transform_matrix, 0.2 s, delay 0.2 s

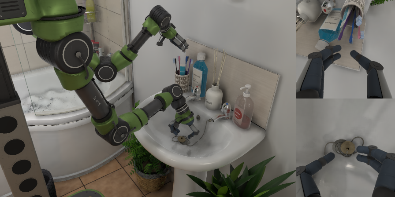R 578 -178 756, 1 4 -100, -42 91 3, 48, tips 0 -33 130, 12 32 131, -12 32 131. L 734 42 1109, 62 -24 -75, 15 97 -18, 22, tips 0 20 146, 12 -19 146, -12 -19 147. Camera -104 -941 1582, 46 72 -52, 84 -55 -2
right matrix: -0.907 -0.420 0.009 0.578 -0.420 0.907 0.035 -0.178 -0.023 0.029 -0.999 0.756; gripper: 0.048; thumb: 0.000 -0.033 0.130; index: 0.012 0.032 0.131; middle: -0.012 0.032 0.131
left matrix: -0.769 0.148 0.621 0.734 -0.004 0.972 -0.236 0.042 -0.639 -0.184 -0.747 1.109; gripper: 0.022; thumb: 0.000 0.020 0.146; index: 0.012 -0.019 0.146; middle: -0.012 -0.019 0.147

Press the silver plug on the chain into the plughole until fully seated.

right matrix: -0.828 -0.560 -0.008 0.577 -0.560 0.827 0.044 -0.175 -0.018 0.041 -0.999 0.738
left gripper: 0.023; thumb: 0.000 0.020 0.145; middle: -0.012 -0.019 0.146
